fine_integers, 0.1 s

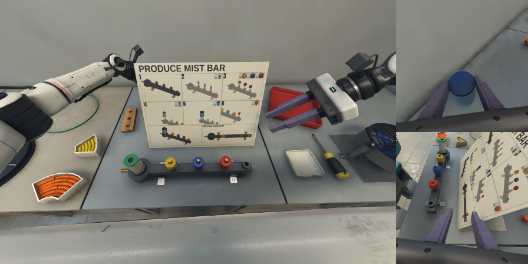R 406 -255 160, 9 68 -72, 99 -13 0, 45. L 766 130 80, 56 -53 -63, -69 -72 0, 59. Base. Head -3 54. Camera 143 -4 484, 59 -3 -81, -5 -100 0
40623,-25499,16022,-19067,-16723,-7629,4521,76588,12974,8016,23970,-9579,11409,5932,0,0,0,-521,9433

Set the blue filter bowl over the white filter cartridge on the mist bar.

40589,-25498,16045,-19067,-16726,-7634,4521,74458,14306,9977,23399,-10400,11130,5538,5,1,3,-497,9407
